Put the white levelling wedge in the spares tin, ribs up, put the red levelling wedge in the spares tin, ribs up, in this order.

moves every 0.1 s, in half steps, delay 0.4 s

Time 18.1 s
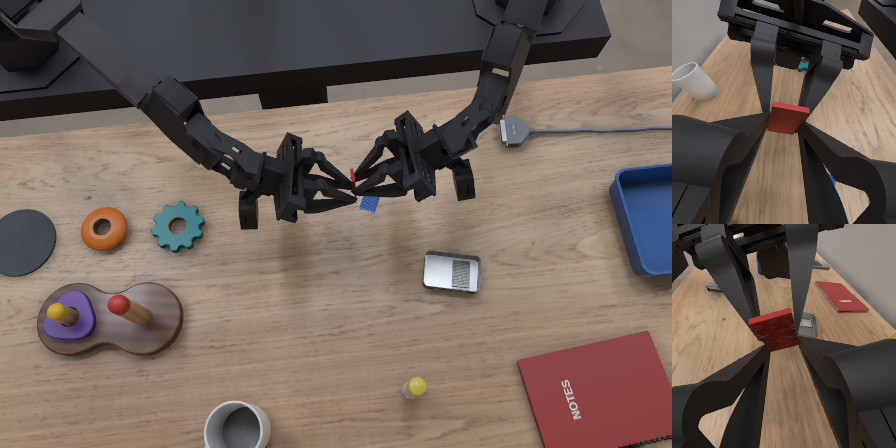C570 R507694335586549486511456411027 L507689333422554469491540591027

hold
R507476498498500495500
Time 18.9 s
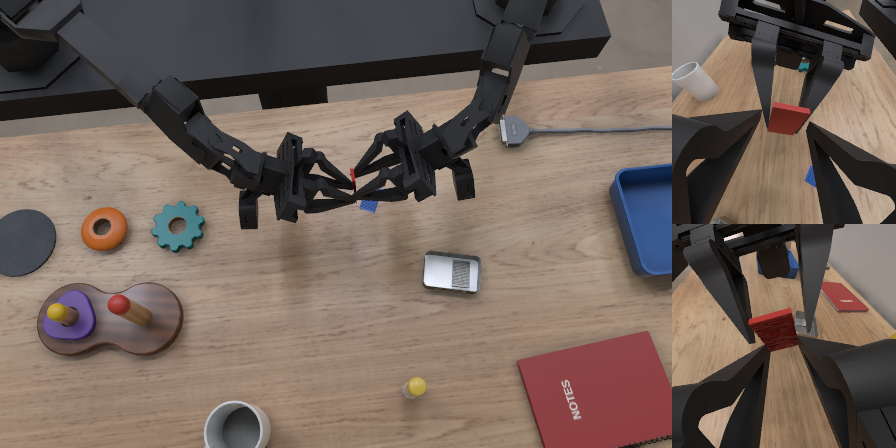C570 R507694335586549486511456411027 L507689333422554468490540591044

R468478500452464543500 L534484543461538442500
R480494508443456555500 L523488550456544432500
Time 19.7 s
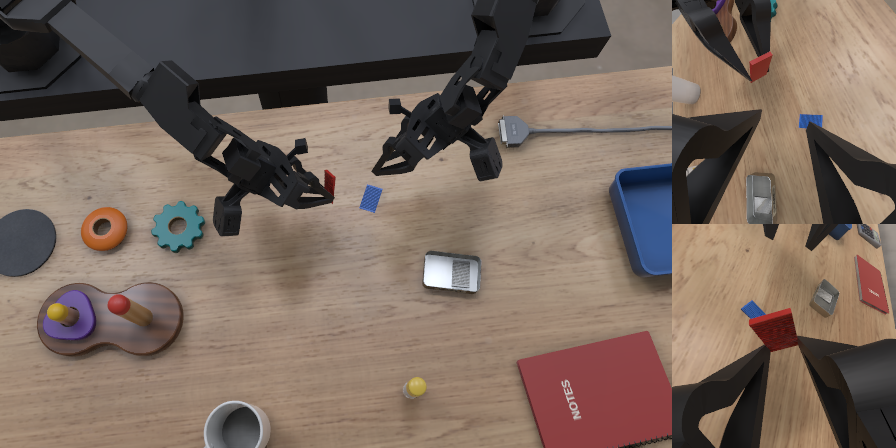C570 R497700336565575487553443437027 L516691344445579473539553575044

R483506500437454565500 L526492553455554423500
R484512503441456560500 L524492546457548428500
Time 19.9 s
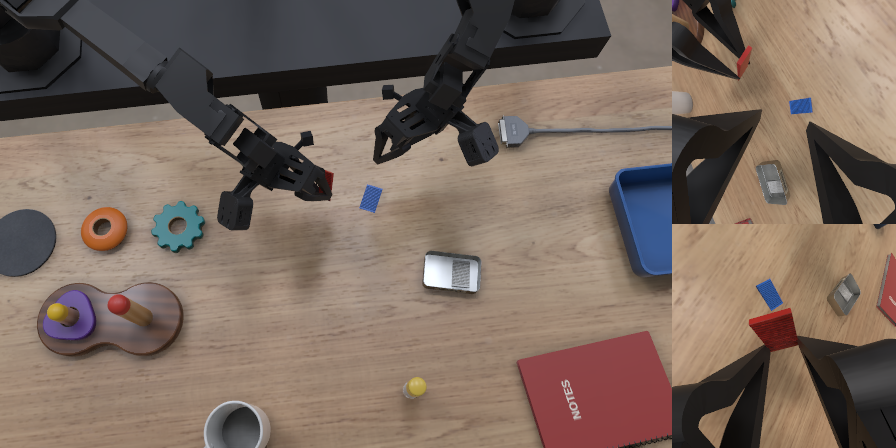C570 R495703338552584482571446455027 L518692349459586471560550562044

R486522504450462555500 L519490536461542440500
R491532501458470543500 L513488524471532456500
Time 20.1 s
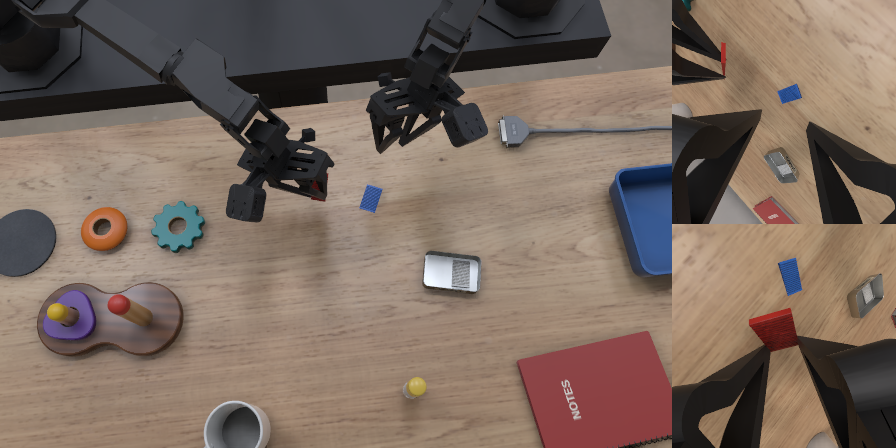C570 R493706338538589474586456474027 L519693354473590466578541547044

R497542497469478529500 L509482511
R500544494479484518500
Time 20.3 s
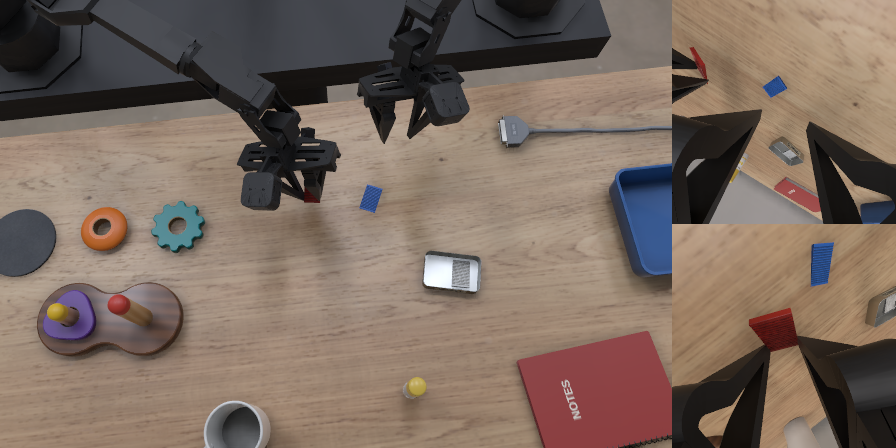C570 R491708338525590463595470493027 L521695358488590459591526531044

R502540494488490511500
R503530497
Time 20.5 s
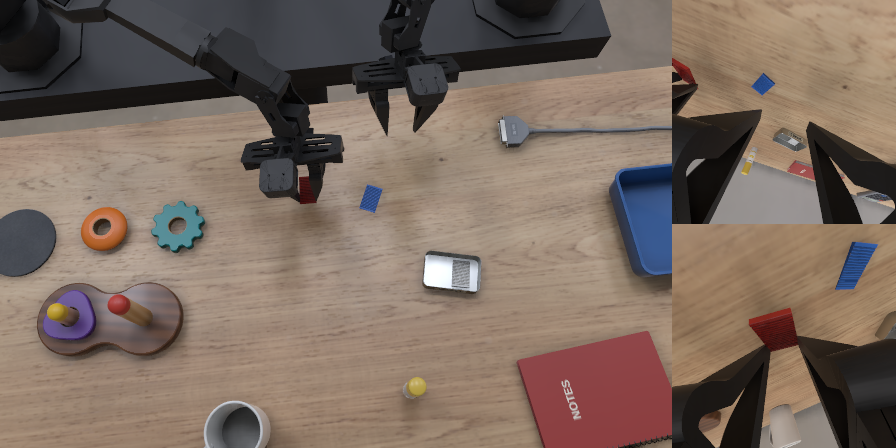C570 R489711339516587454599485506027 L523696362498588452598512518044

R504518499
R508506501 L499480497
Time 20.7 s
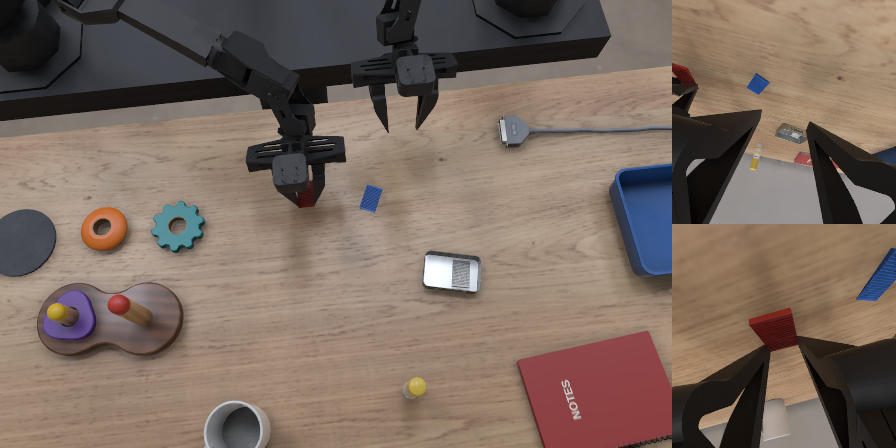C570 R489715339512584448599494513027 L523696363502586448599505513044

hold
R506500502499498497513
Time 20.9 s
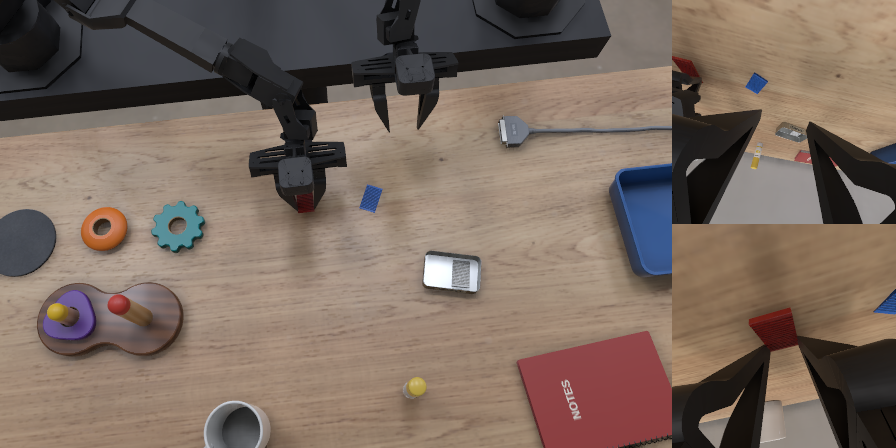C570 R488720339510583446599498516027 L524696363503585448599504512044

hold
hold
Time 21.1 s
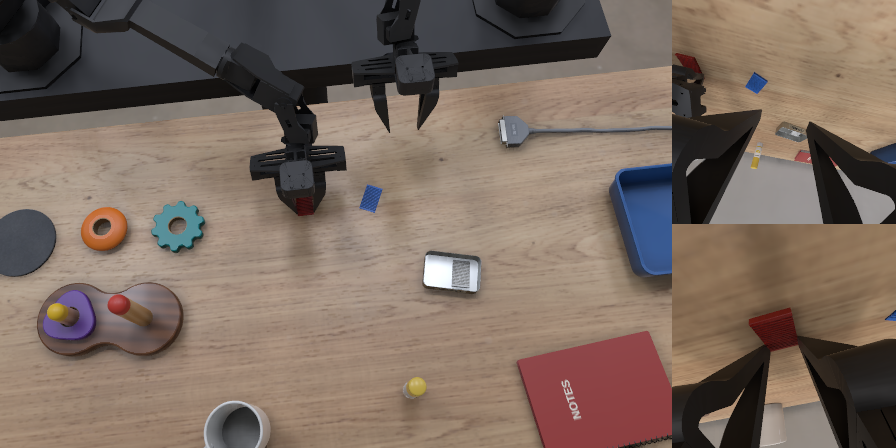C570 R488722339510583445599499516027 L524696363503585448599504512044

hold
hold
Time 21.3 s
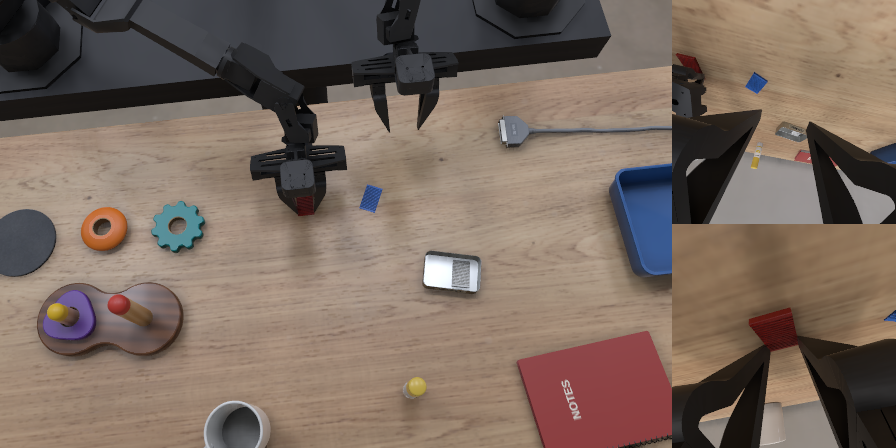C570 R489722339510583445599499516027 L524696363503585448599504512044

hold
R501482498499502497500
